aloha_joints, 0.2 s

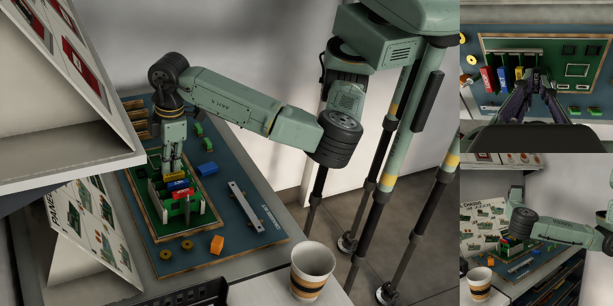R joints -56 102 79 101 78 99 132, 718 39 109, 1 3 -100, 0 -100 -3, 11. Torso joints 557. Base. Camera 1024 915 932, -36 -68 -64, -91 41 8
[-0.973, 1.776, 1.379, 1.769, 1.358, 1.736, 2.309, 0.09, 0.557, 0.000, 0.000, 0.000]

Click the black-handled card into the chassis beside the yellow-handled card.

[-0.970, 1.779, 1.376, 1.764, 1.352, 1.742, 2.309, 0.00, 0.557, 0.000, 0.000, 0.000]
